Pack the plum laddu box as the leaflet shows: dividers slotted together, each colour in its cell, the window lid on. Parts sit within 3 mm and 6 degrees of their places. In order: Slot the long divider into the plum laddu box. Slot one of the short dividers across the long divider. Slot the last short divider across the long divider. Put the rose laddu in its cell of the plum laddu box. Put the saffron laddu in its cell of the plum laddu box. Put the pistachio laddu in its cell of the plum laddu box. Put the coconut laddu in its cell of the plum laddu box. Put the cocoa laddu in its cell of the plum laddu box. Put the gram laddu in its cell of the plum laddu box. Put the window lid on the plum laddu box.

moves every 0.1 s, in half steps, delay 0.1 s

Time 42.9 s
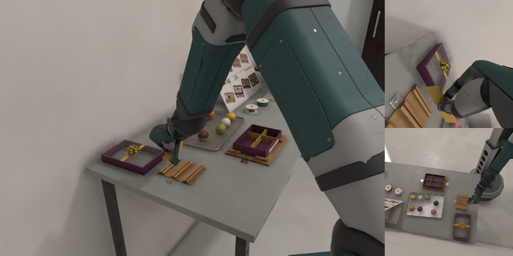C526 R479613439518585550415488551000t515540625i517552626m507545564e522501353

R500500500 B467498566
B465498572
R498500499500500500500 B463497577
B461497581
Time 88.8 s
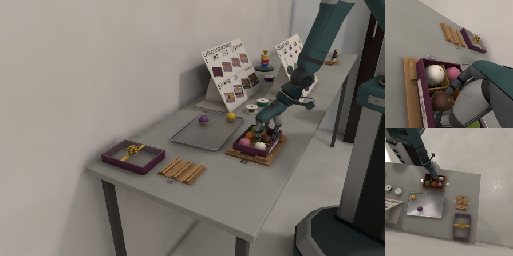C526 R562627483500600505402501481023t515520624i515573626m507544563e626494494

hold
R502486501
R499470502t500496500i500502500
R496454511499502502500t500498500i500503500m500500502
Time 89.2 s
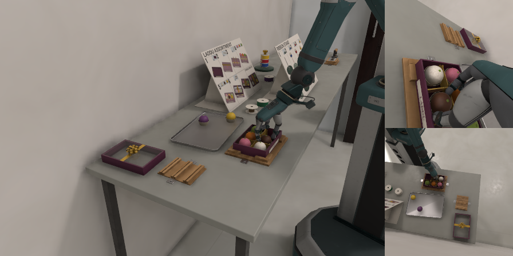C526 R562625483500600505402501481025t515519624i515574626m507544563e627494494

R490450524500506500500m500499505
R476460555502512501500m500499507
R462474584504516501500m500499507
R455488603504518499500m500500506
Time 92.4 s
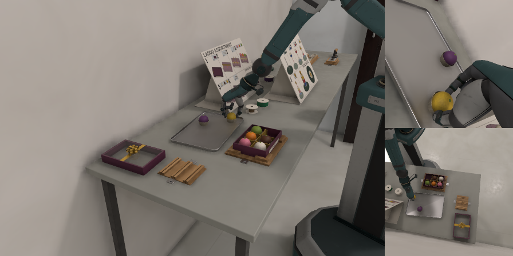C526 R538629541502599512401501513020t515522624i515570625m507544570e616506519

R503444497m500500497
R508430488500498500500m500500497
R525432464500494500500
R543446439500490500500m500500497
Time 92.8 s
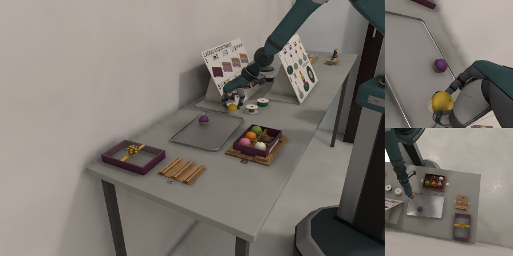C526 R539617539501599512401500512020t515522624i515570625m507544566e622500517

R555470422500488500500
R560490413500486500500
R562500407499484497500m500501498
R563500405499482497500
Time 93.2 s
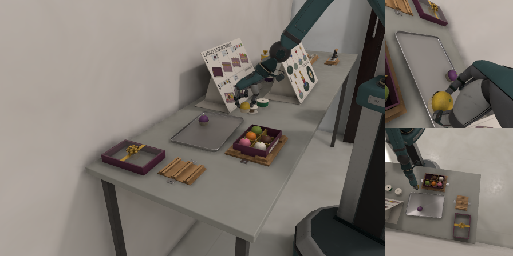C526 R551612523500599512400499502020t515522624i515570625m507544564e632491510

R563500405500480500500
R562502407500480500500
R559514410499480497500
R551526420499482497500
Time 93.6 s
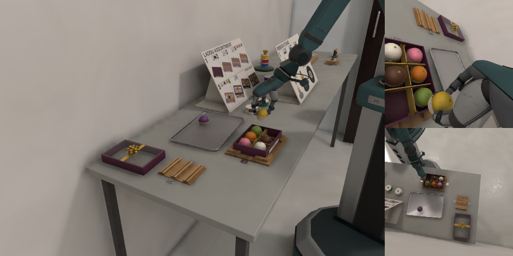C526 R562612506498599512400500490021t515522624i515570625m507545563e640486503

R532536445498488499500
R514536471500494500500
R505526487
hold
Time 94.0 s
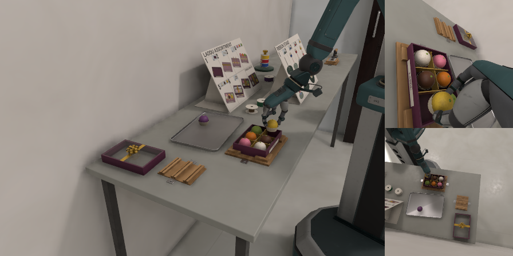C526 R569618495498599512402500481021t515522624i515570625m507545563e638487499

R501500498500500500500
hold
R500502500
R498510499
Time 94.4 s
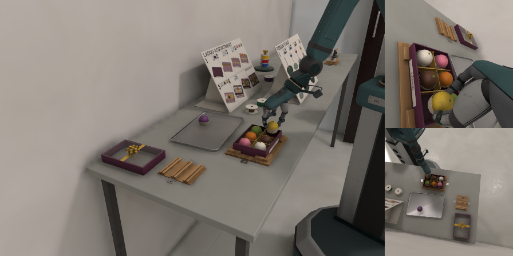C526 R570619495498599512402500480021t515522624i515570625m507545563e637487499

R497518501
R497522501
R500524500
R500524500
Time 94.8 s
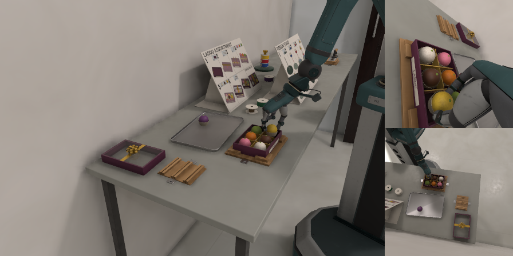C526 R569623495498599512402500480021t515522624i515570625m507545563e633489499

R500522500t500508499i501492499
R500514500t500503500i501497500
R500506500t500499500i500501500
Rt500497500i500503500
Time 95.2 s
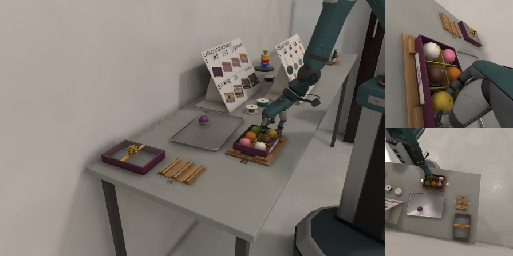C526 R569627495498599512402500480021t515521624i515571626m507545563e629492499

R500500500
hold
hold
R500488500
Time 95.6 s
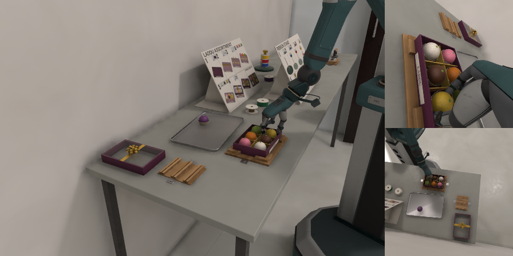C526 R569627495498599512402500480023t515520624i515573626m507545563e629492499

R500472500500502500500t501493500i500506500m500500501
R502460501496506501500t501492500i500508500m500499505
R501456503492510499500t500494500m500499506
R499460502492512497500m500500506
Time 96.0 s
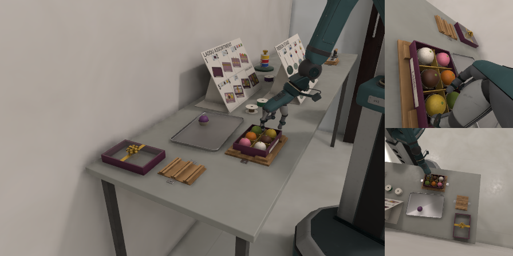C526 R569621495498599510401500483033t516514624i515579626m507544566e634489499

R499466502492510497500m499500506
R500480500496506499500m499500505
Rm500500504
Rm500500502
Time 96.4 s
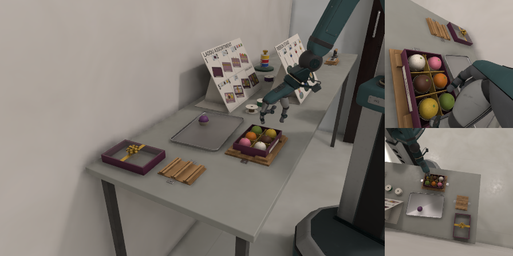C526 R569615495500600506401500489035t515512624i515581626m506544573e640485500

hold
B501500500
B507500496
B519500490
B534499482
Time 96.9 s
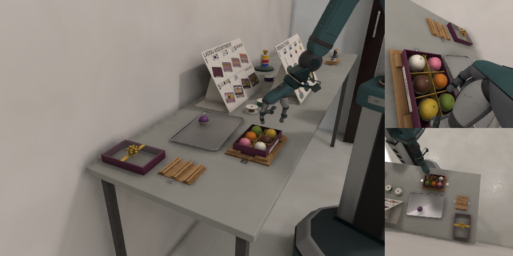C526 R569615495499600506401500489035t515512624i515581626m506544574e639485499

B547499476
R497502501 B556499472
R499500502 B561498470
B563498467
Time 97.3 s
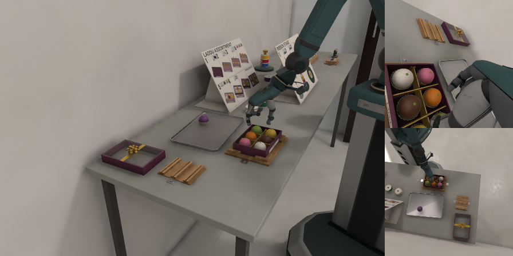C526 R554615491500600506400500496035t515512624i515581626m506544574e625485491

B562498469
B556499472
B548499476
B537499481
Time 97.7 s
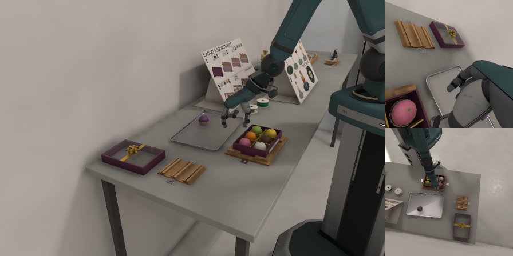C526 R532615487501600506400500505035t515512624i515581626m506544574e604485481

B524499487
hold
hold
R502498501
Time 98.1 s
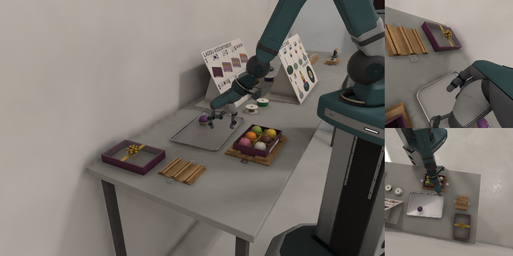C526 R523615487501600506400501509035t515512624i515581626m506544574e594485477

hold
hold
hold
R498500499
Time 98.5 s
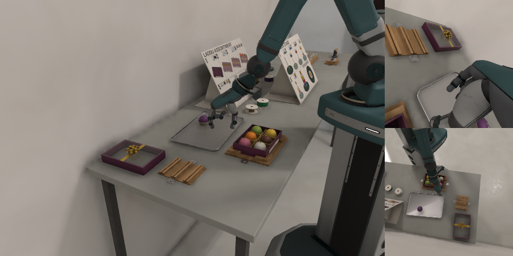C526 R523615486501600506400500509035t515512624i515581626m506544574e594485477

R477500494500498500500
R453500490
R425500484498496499500
R404500479497496501500
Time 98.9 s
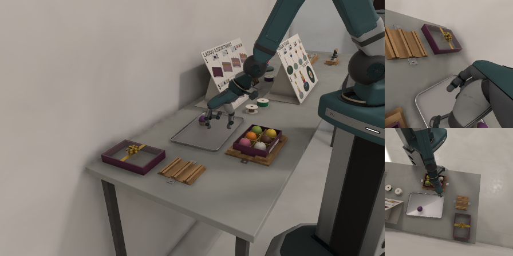C526 R519615486501600506400500508035t515512624i515581626m506544574e592487477

R393500473497494501500
R391500472497496501500
R390498474497496501500
R388498474497496501500
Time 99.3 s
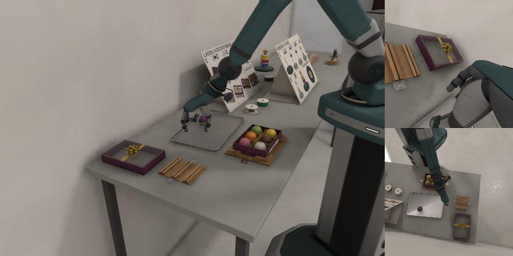C526 R497615481501600504400501504035t515512624i515581626m506544574e580494476

R388500474
R388500474497498503500
R390498474
R391500472497498503500
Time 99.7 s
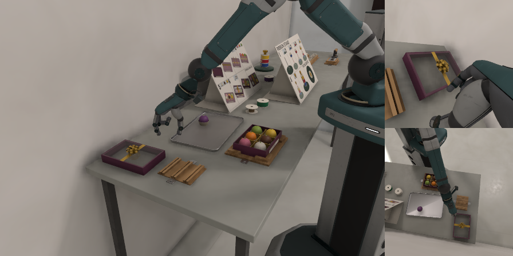C526 R474615476501600502400501502035t515512624i515581626m506544574e568504474

R393502473
R400506478497500501500
R428514483
R457522489
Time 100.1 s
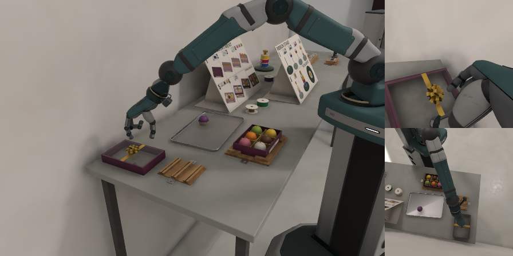C526 R452616471501600501400501501035t515512624i515581626m506544574e557520472

R480516495
hold
hold
hold
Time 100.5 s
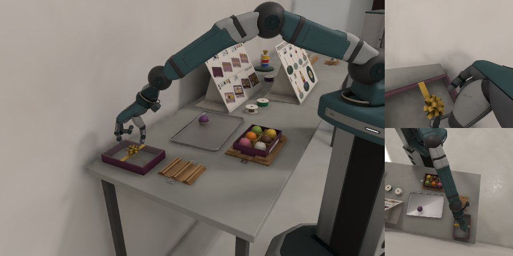C526 R446619469501600500400501501035t515512624i515581626m506544574e553527472

R500510500
R500520500
R502524501
R502524501500500500500
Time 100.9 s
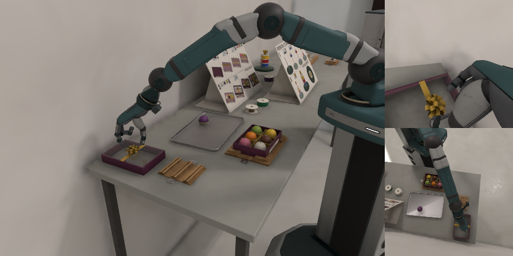C526 R446621469500600500400500501035t515512624i515581626m506544574e553528472

R500524500
R500520500
R500512500
hold
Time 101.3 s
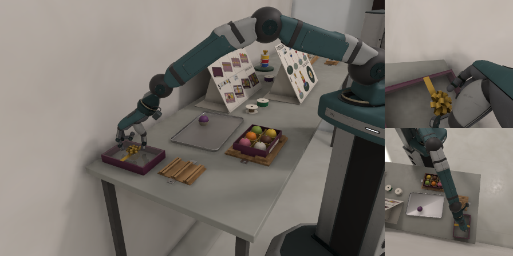C526 R446626469500600500400500501035t515512624i515581626m506544574e552530472

hold
Rt500505500i500495500
hold
Rt500505500i500495500
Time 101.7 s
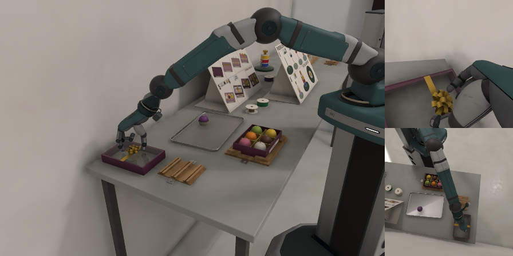C526 R446626469500600500400500501032t515514624i515579626m506544574e552531472

Rt500504500i500494500
Rt500504500i500494500
Rt500504500i500494500
Rt499500500i500498500
